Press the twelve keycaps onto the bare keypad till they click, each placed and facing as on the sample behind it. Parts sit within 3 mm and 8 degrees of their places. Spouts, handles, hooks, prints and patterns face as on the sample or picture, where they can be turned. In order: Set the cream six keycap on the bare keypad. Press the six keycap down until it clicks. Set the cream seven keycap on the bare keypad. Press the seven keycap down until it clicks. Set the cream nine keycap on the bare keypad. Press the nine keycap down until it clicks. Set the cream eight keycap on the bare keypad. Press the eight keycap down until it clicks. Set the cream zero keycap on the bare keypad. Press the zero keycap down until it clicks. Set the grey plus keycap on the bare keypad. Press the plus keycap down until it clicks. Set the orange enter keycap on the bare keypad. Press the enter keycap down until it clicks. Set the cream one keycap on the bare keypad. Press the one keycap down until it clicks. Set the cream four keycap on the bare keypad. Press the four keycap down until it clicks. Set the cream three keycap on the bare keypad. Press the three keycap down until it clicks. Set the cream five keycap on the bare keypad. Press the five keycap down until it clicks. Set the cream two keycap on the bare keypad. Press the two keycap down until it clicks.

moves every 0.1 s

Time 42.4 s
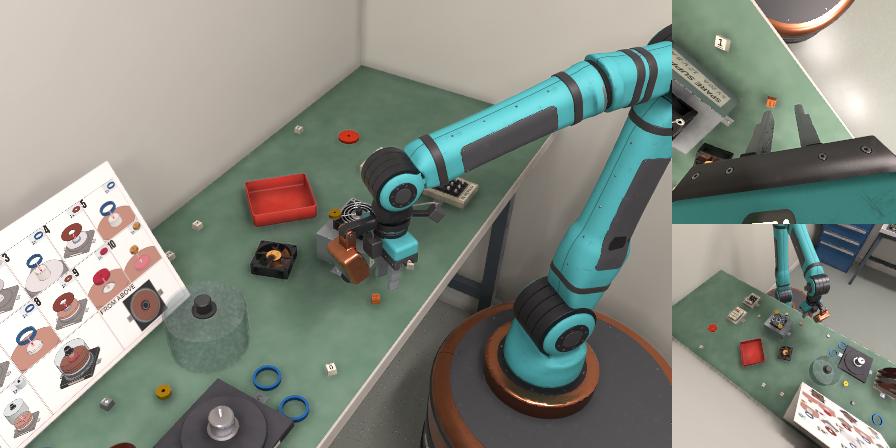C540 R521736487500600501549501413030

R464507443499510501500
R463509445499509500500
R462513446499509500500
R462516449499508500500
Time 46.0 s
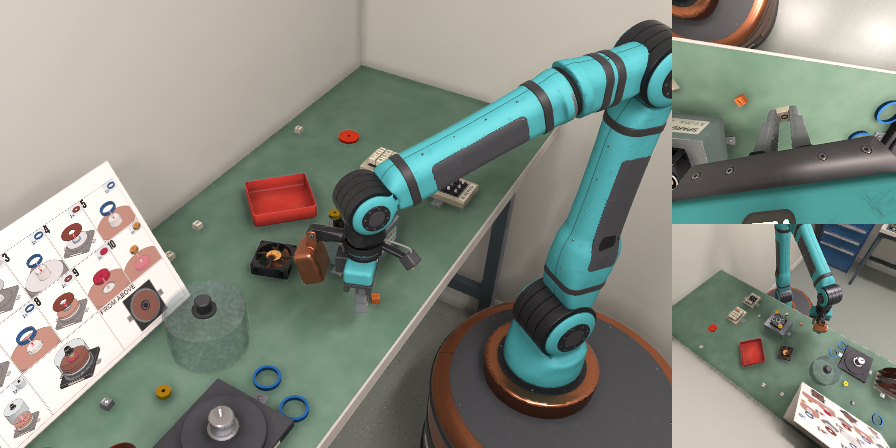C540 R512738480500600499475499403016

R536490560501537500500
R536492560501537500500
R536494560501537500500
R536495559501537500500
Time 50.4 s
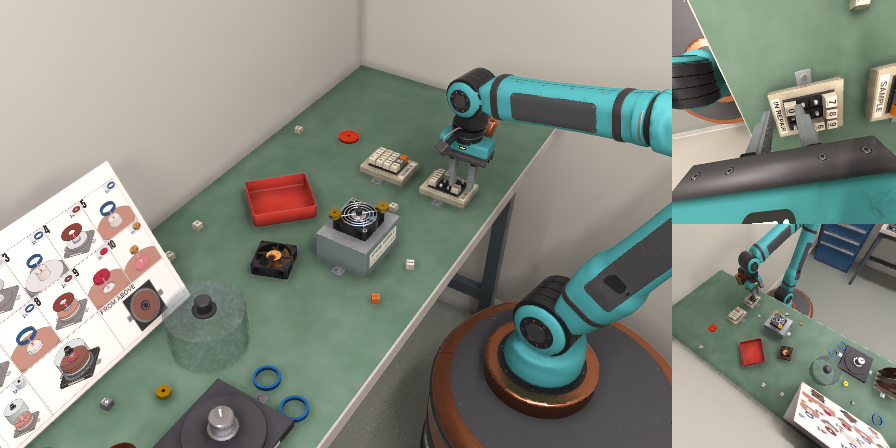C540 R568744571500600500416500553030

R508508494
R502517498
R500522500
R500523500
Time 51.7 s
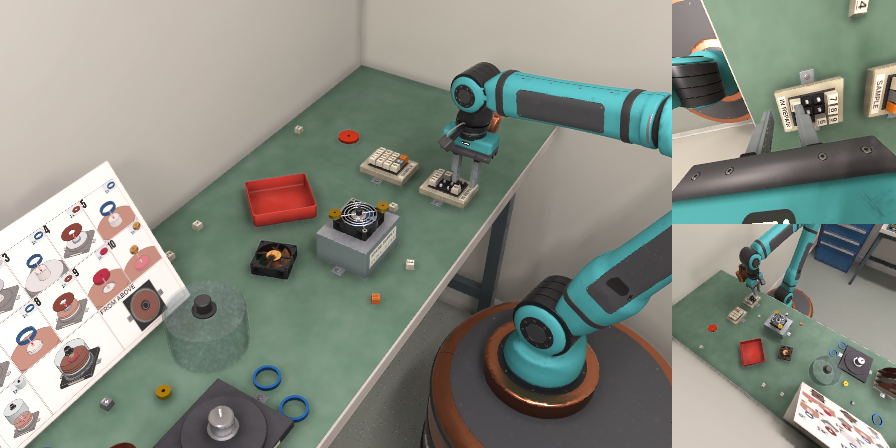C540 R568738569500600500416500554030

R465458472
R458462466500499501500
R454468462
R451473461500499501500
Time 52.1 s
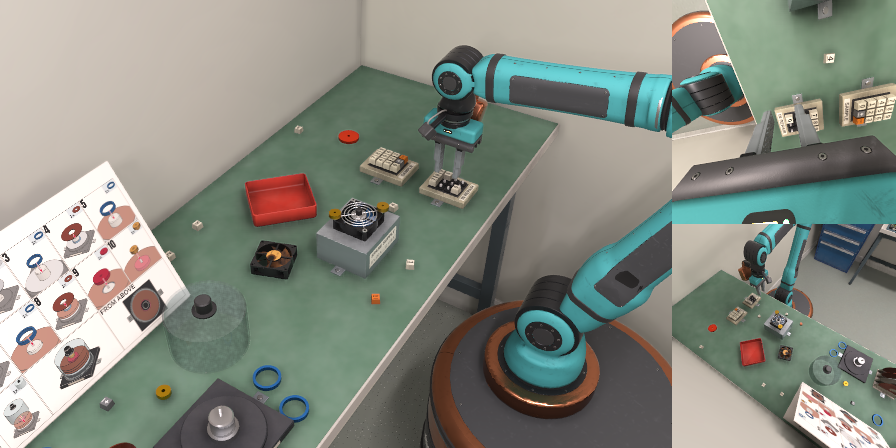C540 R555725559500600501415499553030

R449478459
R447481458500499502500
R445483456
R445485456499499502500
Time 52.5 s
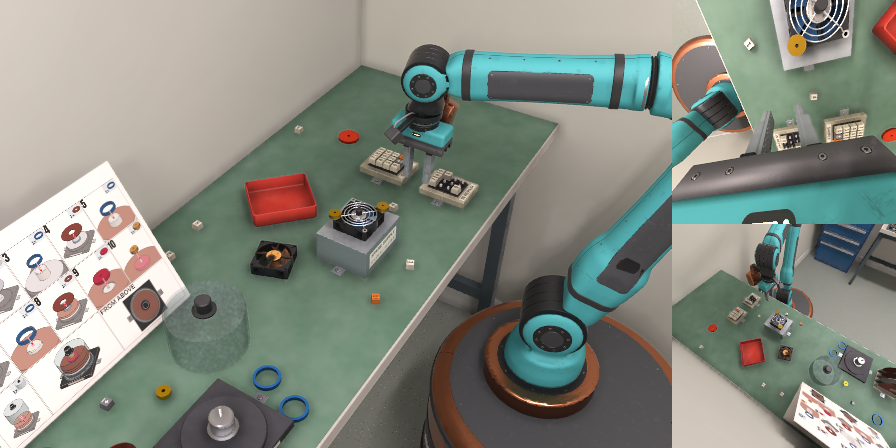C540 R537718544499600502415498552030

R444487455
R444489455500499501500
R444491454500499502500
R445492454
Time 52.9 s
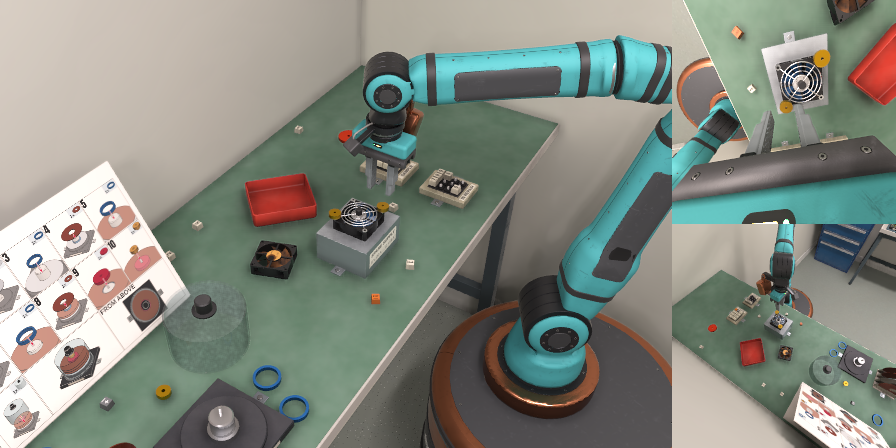C540 R518714529498600503414497551030

R445493454499499502500
R444495455
R444496455500499501500
R444498455500499501500
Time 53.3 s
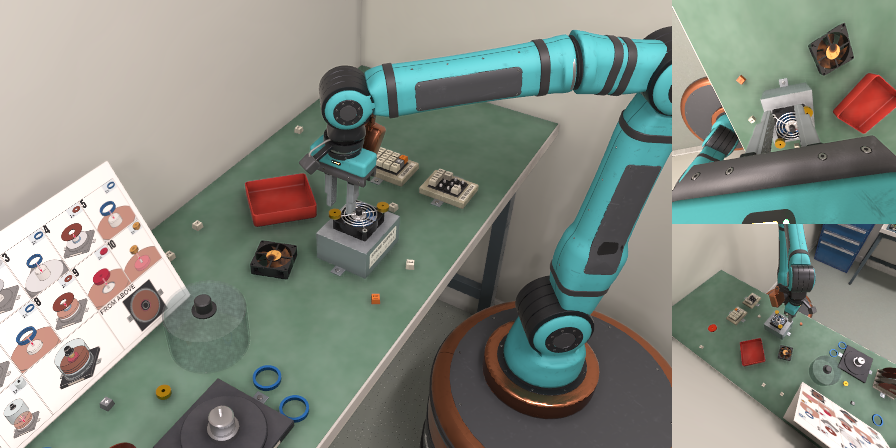C540 R499712513497600503414496550030

R445498454500498502500
R445500455
R445501455
R445502456500499501500
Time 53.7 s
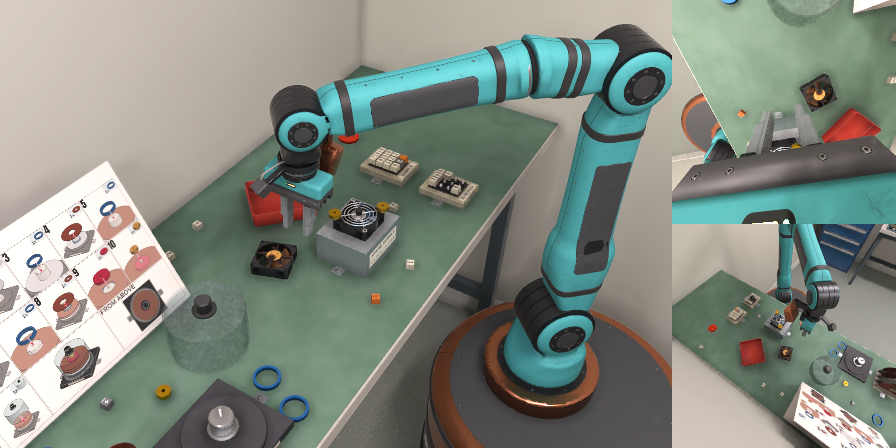C540 R480712497496600503413495549030

R445503456
R446504456500499502500
R446506456
R446507456500499502500
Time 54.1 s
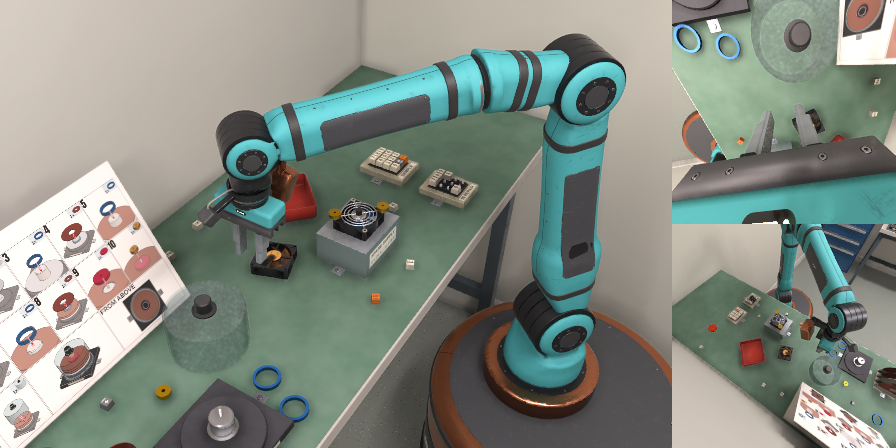C540 R461714481494600504412493548030

R446509456
R446511457500499502500
R447513457
R448514457500499502500
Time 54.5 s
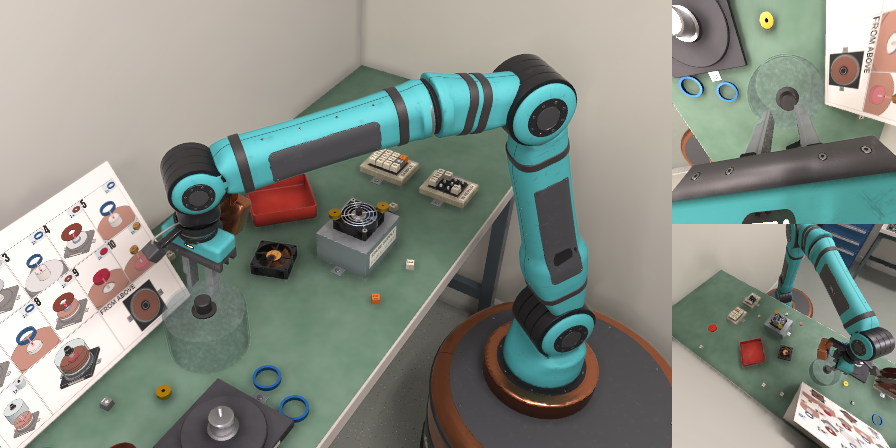C540 R441718466493600504412492547030

R449517457
R449520458500499501500
R450524459500499501500
R451528460500499502500
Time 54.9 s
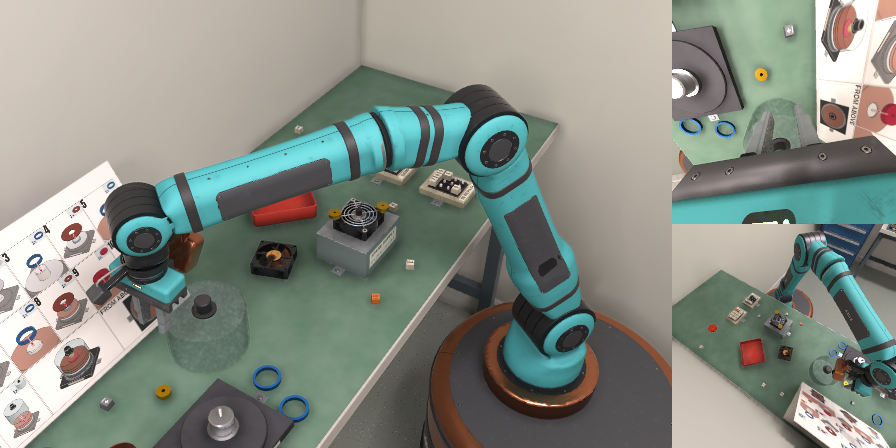C540 R423725451493600505412491546030

R455534462500499502500
R458540466
R466544473
R475545480
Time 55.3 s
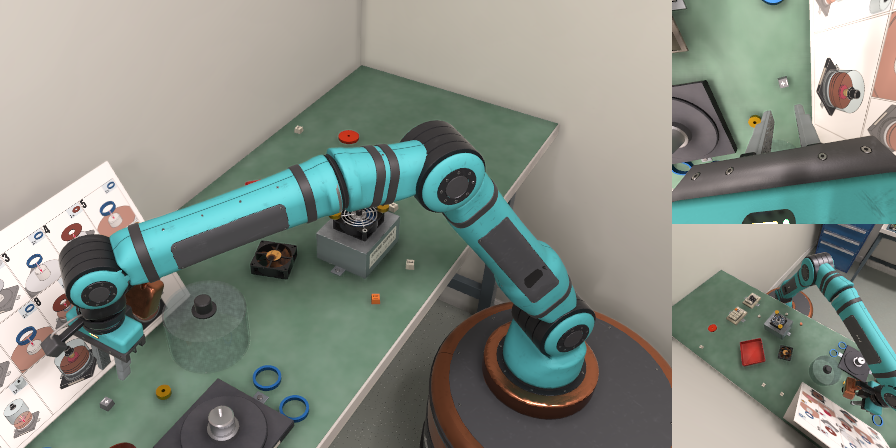C540 R408738438491600505411490545030

R486539488
R494531494
R498522498
R501514499
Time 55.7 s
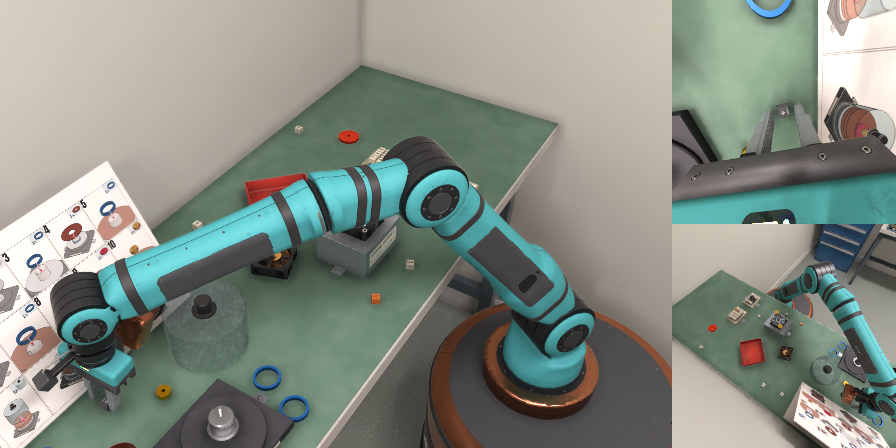C540 R404751435491599505411490545030

R501507500
hold
hold
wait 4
R502497500
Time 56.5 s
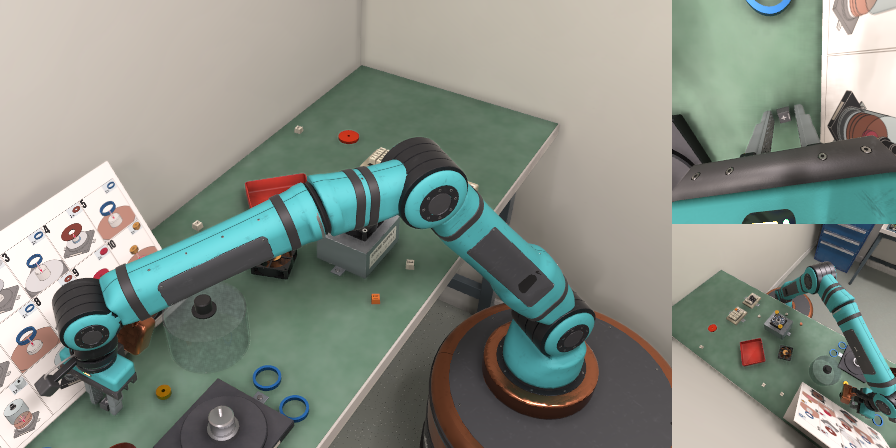C540 R404753435491599504411490545030

hold
hold
hold
R501499501500500500481
hold
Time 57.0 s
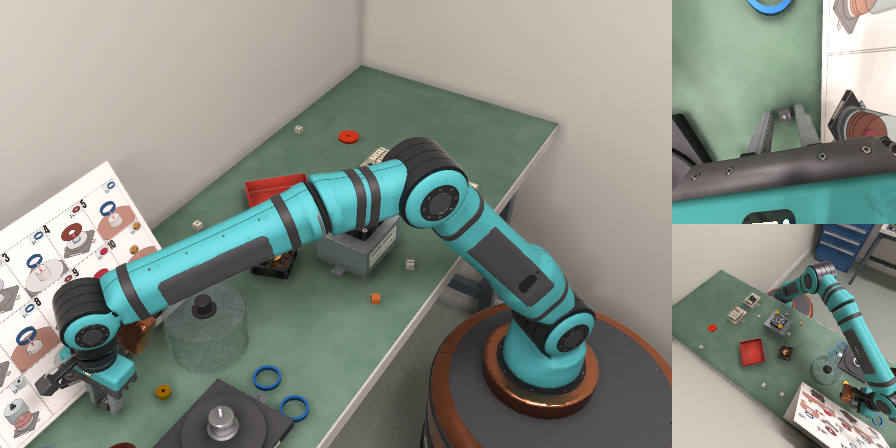C540 R404753435491599504411490545027

hold
R502499500
hold
hold
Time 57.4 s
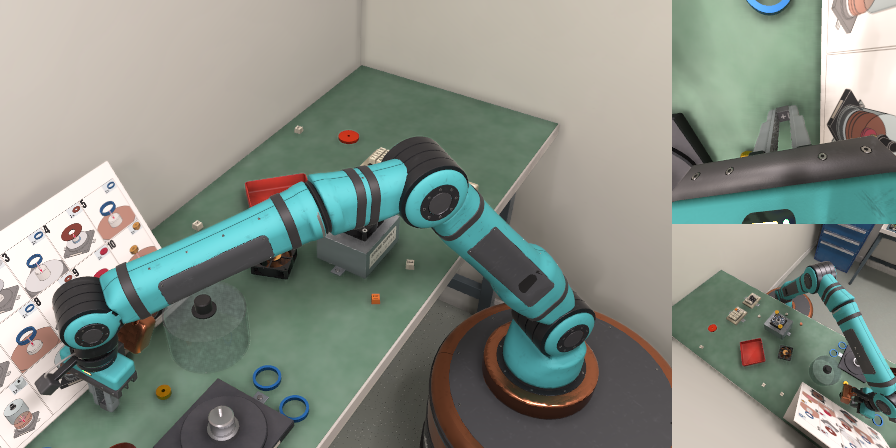C540 R404753435491599504411490545016

R502490500
R504478502
R509461506
R517450513
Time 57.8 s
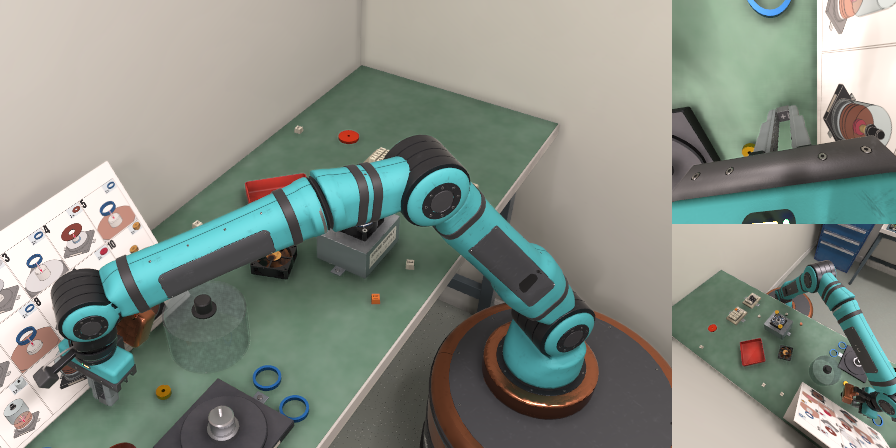C540 R405747436491599505411490545016

R527446522
R536449529
R543456535
R547463539
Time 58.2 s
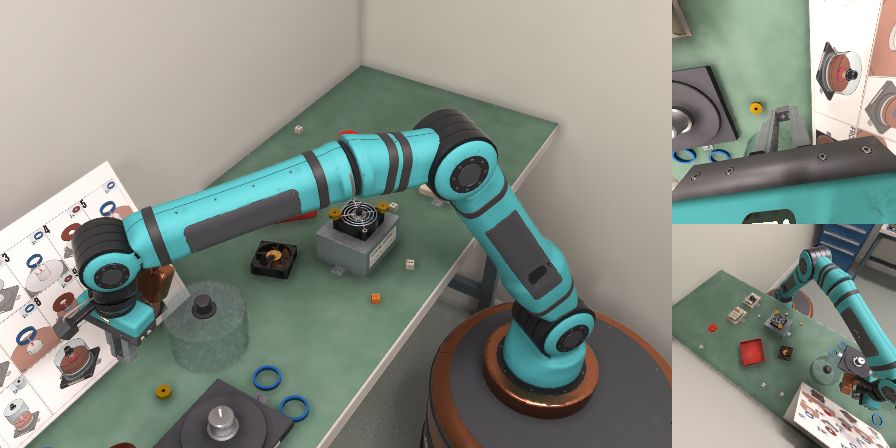C540 R415730445491599504411490545016

R550470542501499500500
R552474543501496500500
R553478543501489500500
R554481544500481499500
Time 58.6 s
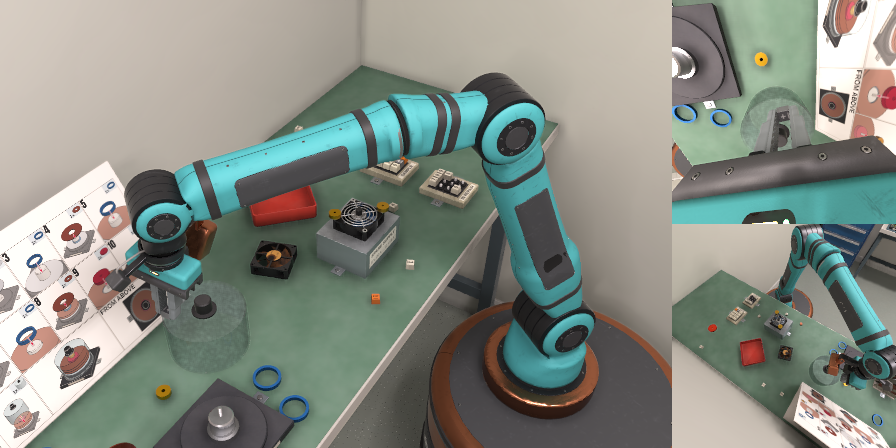C540 R433721459490599504409489541016

R554484545500473499500
R555486545500468499500
R555488545500465500500
R555490545500464500500
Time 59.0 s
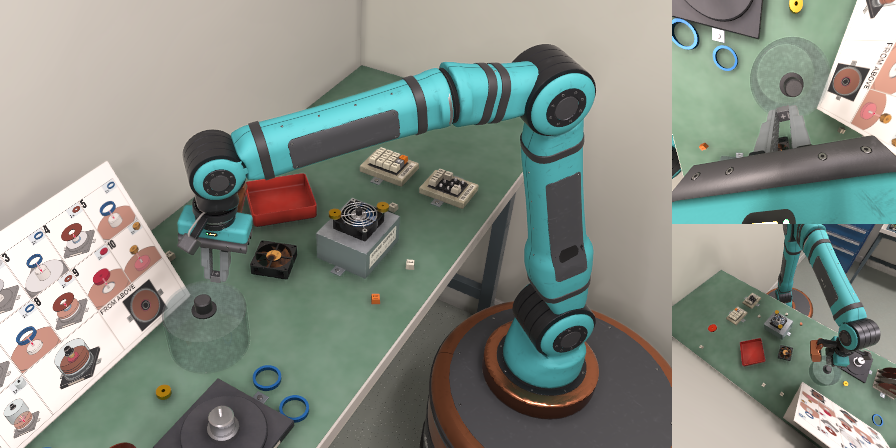C540 R451716476490600500401490506016

R555493545500464500500
R555494545501464499500
R555495546501464499500
R555496546501464499500
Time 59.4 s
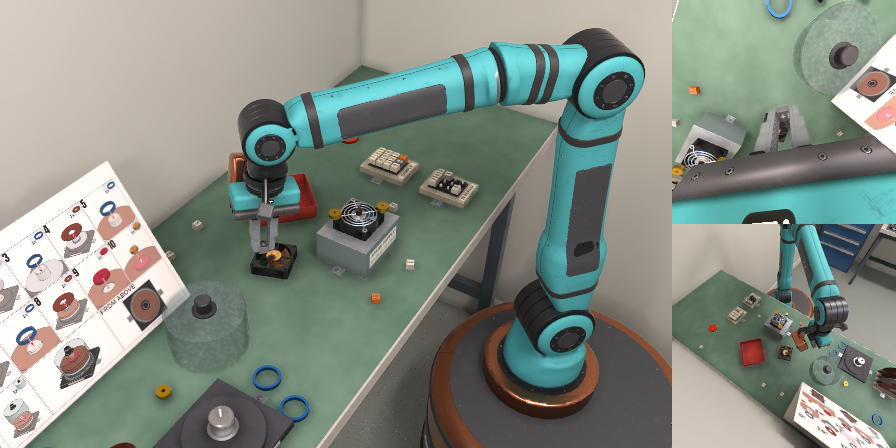C540 R470714492491600496407491464016

R555498546501464500500
R555499545501464500500
R555500545501464500500
R555501546501464499500
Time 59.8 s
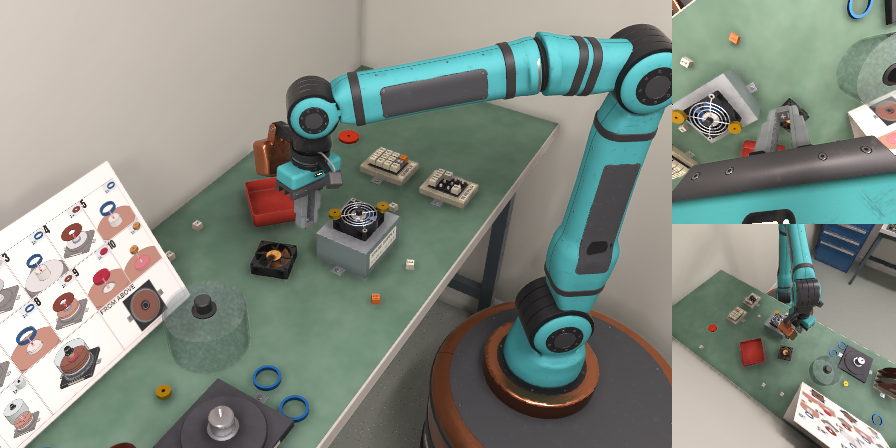C540 R488714508494600493431491428016

R556502546501465499500
R555503546501464499500
R556504545501464500500
R555506545501464500500
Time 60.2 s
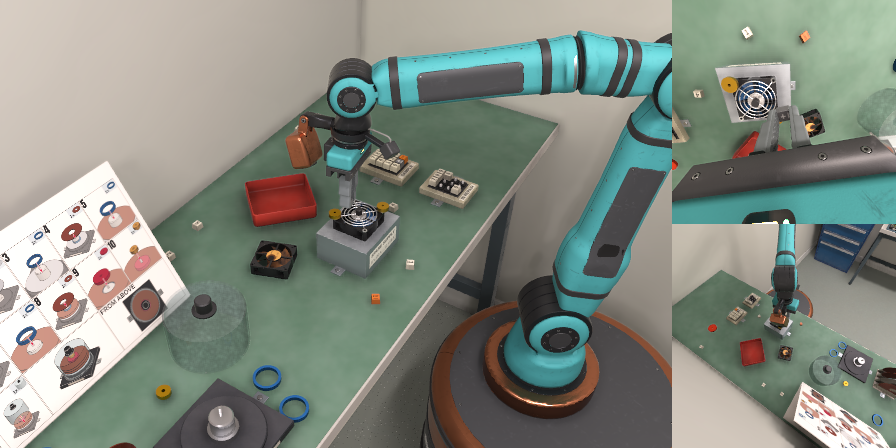C540 R507715524497600492468491406016

R555507545501464500500
R554508545501464500500
R554509545501464500500
R554510545502464499500
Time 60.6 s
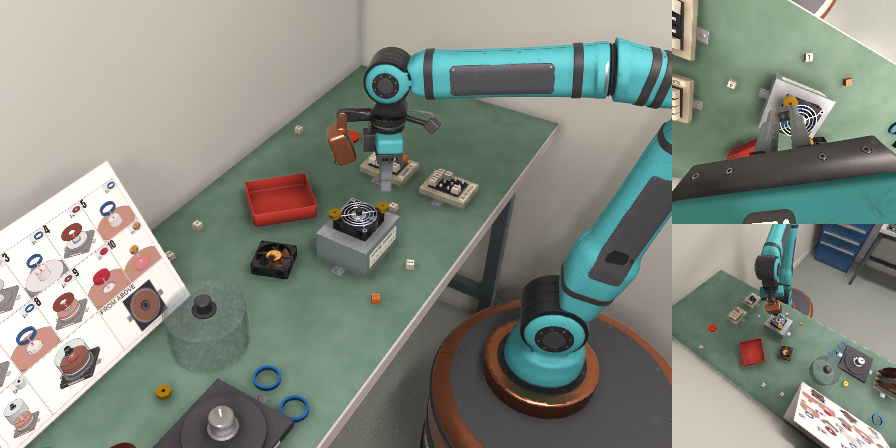C540 R525718540500600491511491401016

R554512545502464499500
R553513545502464499500
R553516545501464500500
R553518544501464500500
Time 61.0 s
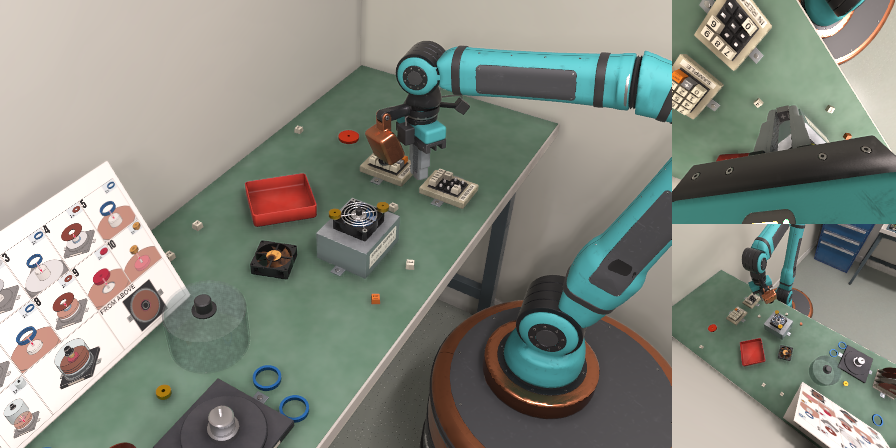C540 R544723556503600493552492415016

R552521544502466500500
R550524542502469499500
R544526538502476499500
R537528532501484499500
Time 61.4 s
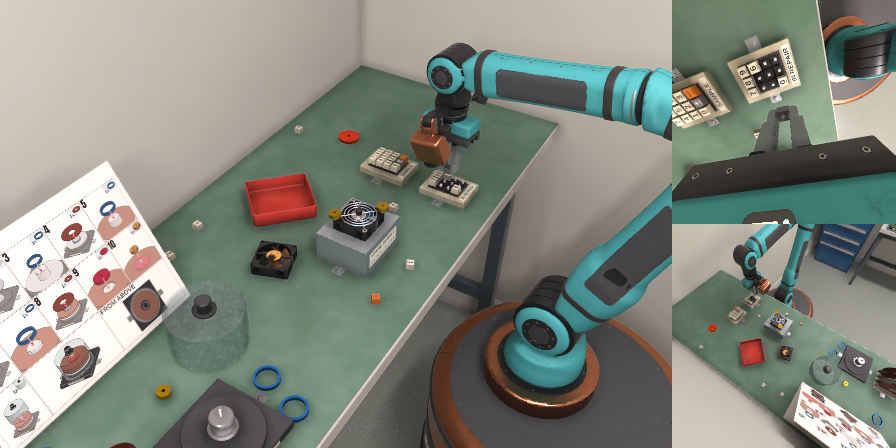C540 R561732571505600495580493440016

R526526522501491499500
R516524514
R507518507
R503514504
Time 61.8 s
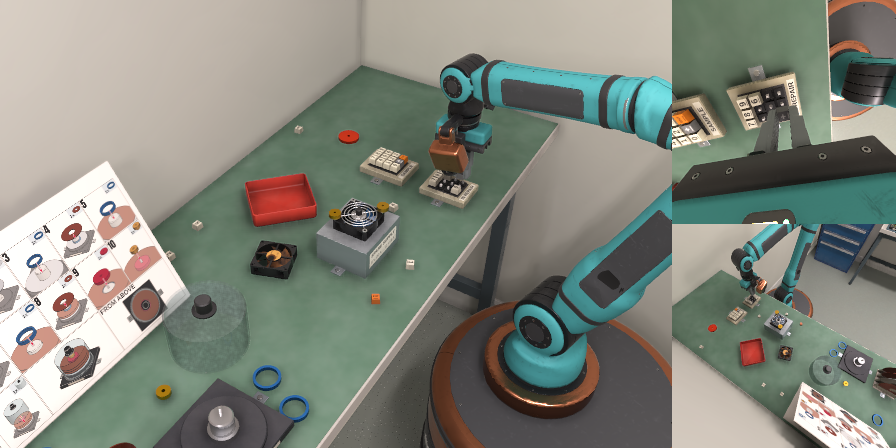C540 R568740577506600496584493447016

R501507501
hold
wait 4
R500500500
hold
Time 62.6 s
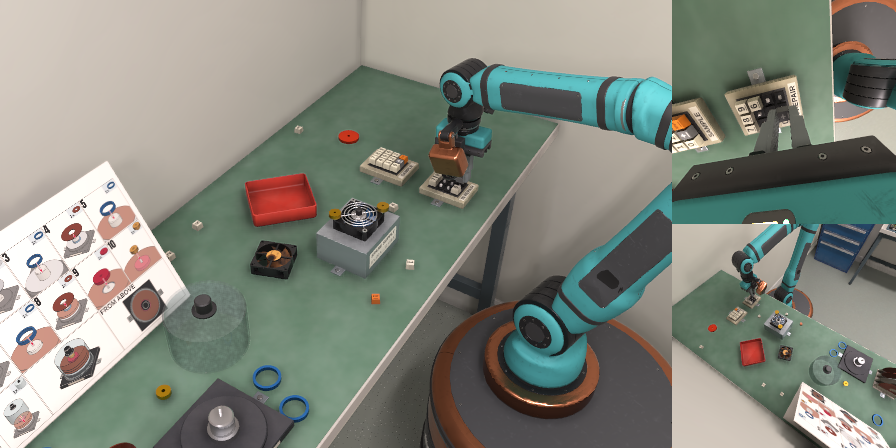C540 R568742577506600497584493447016

hold
R500501499
R500502499
R500505499
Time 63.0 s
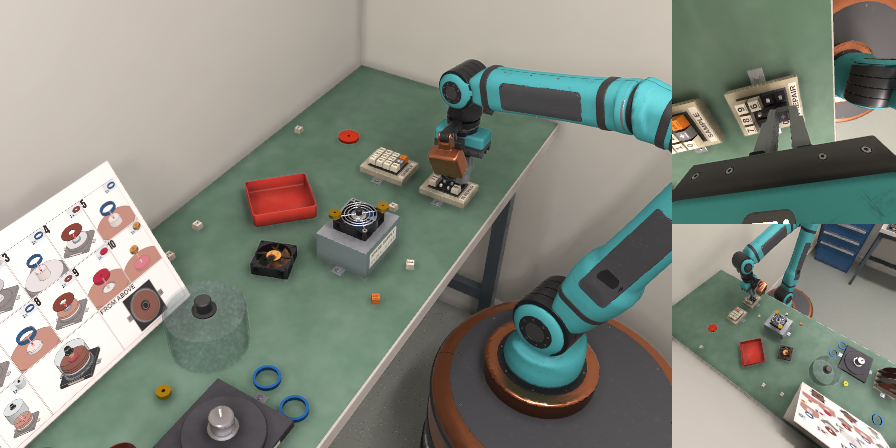C540 R568743577506600497584493447016

R500507500
R500508500
R500506500
R501503499
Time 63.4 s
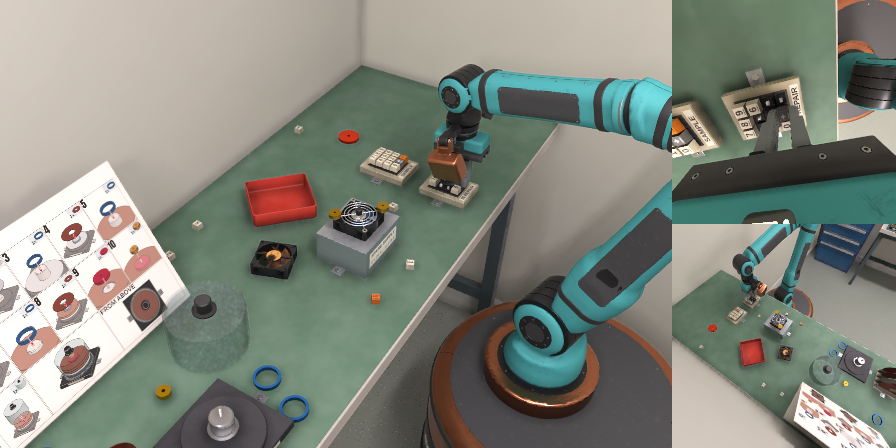C540 R568746577506600497584493447016

R501501499
hold
hold
R500500500500500500514
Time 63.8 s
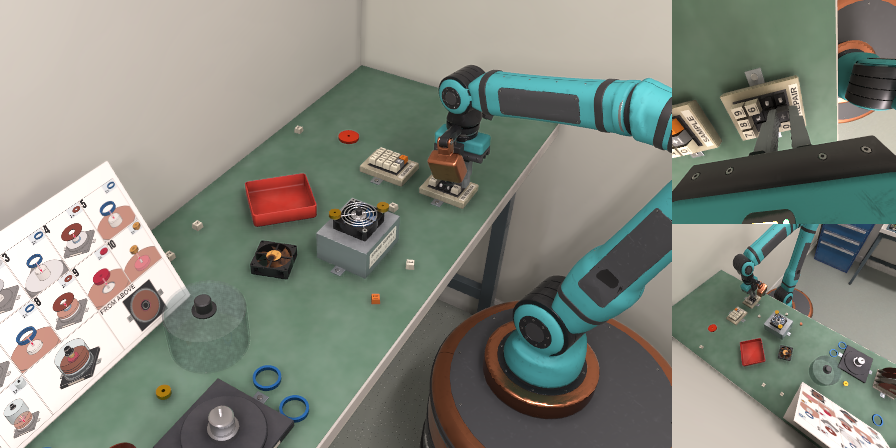C540 R568746577506600497584493447016

hold
hold
R501499500
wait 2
R500495500
R501491499501500501500
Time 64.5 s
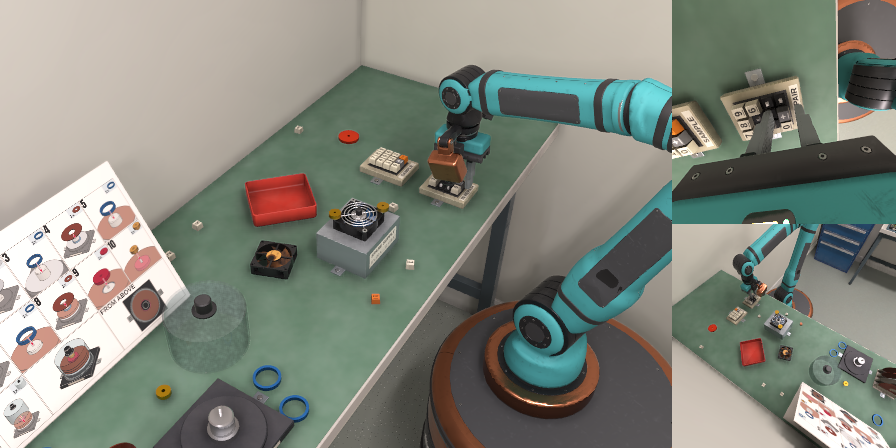C540 R568746577506600497584493446030

R508491495502500504500
R515496490504500506500
R514503490
R508509494502500503500
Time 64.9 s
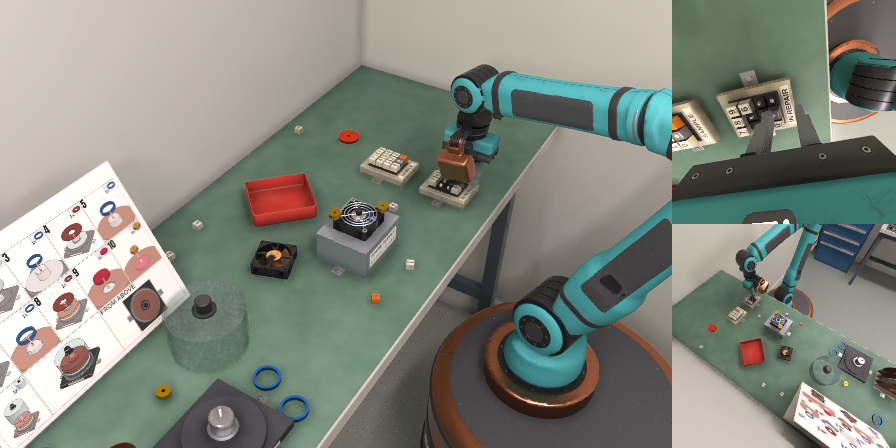C540 R571744575501600500584500446030

R502517498
R500522500
R500523500
hold
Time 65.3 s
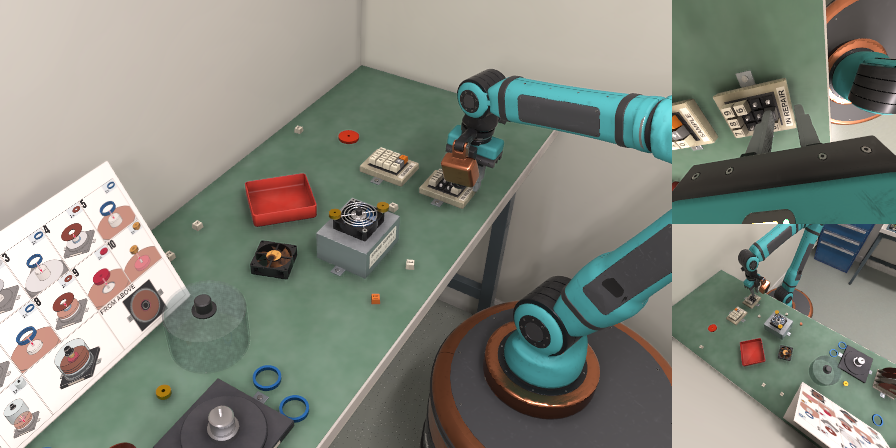C540 R572745575498600502584503447029

hold
hold
R500508500
R500494499
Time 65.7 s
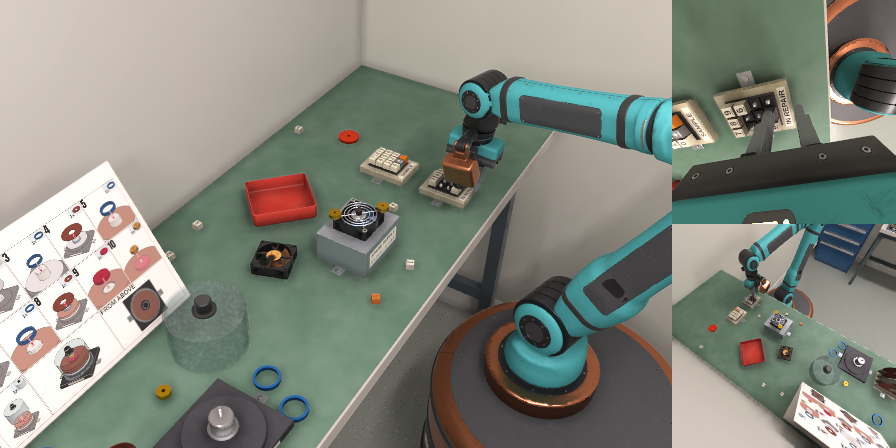C540 R572745574497600502584504447030

R498485496
R494477490
R485473478
R476473466
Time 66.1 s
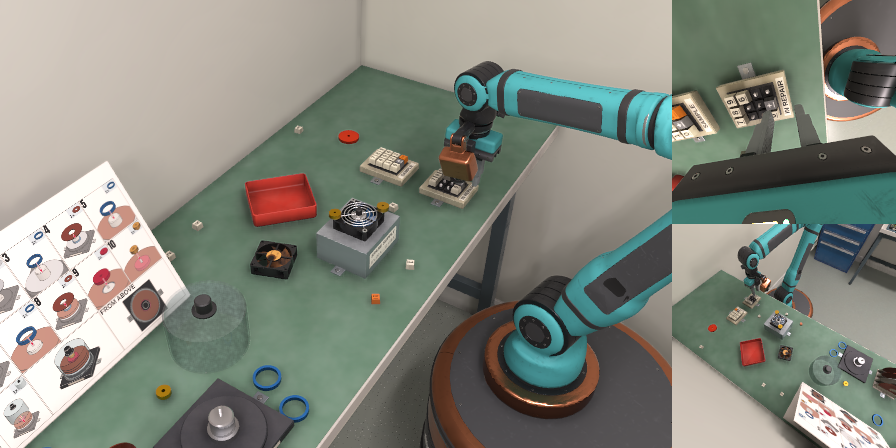C540 R570739572500600500584501446030

R471475458500501500500
R470479455499503500500
R469483454499507500500
R468486454499512500500
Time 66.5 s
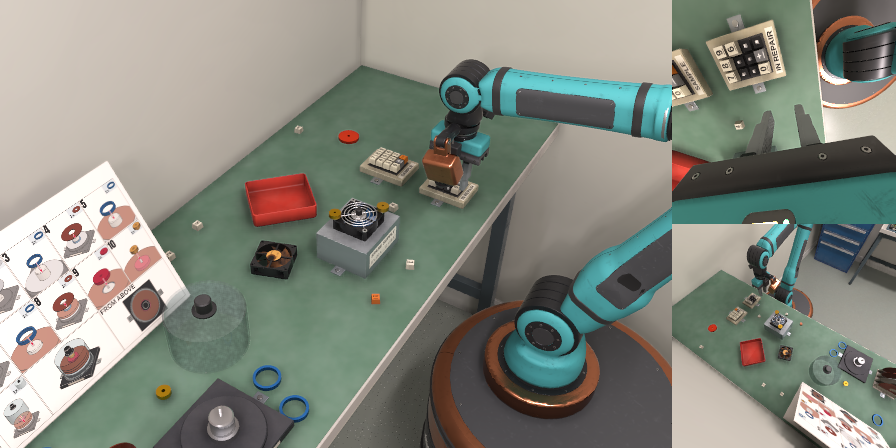C540 R560732557500600501583500444030

R468489454499517501500
R467491453499520501500
R467493451499521501500
R464495449499522501500
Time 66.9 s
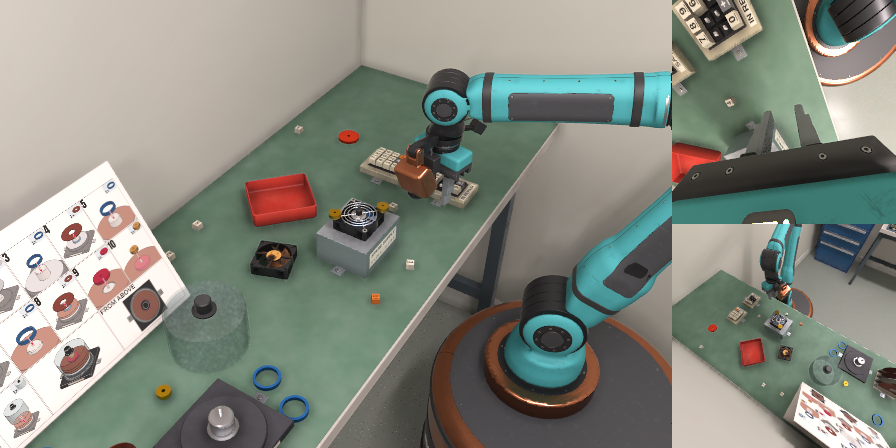C540 R549729540501600501568500427030

R463497446499523501500
R461500444499524501500
R461505443499524501500
R461509444499524501500
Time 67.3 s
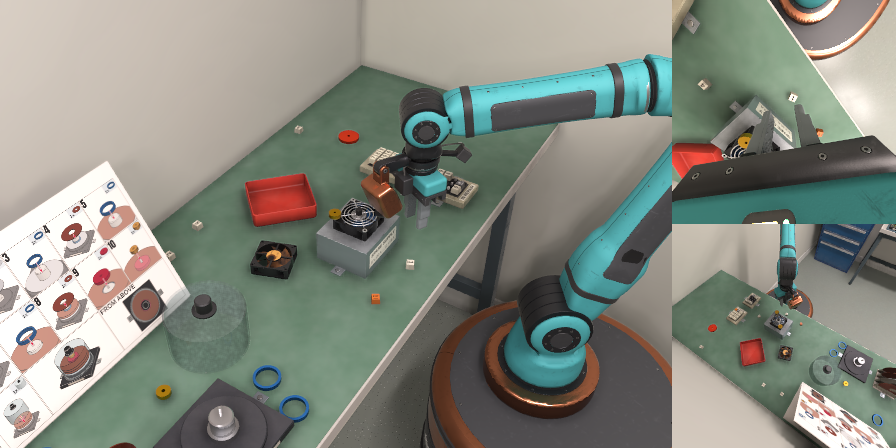C540 R536729522500600501546501411030

R462514445499524501500
R464522447499525500500
R466530450499524500500
R473538460499521500500
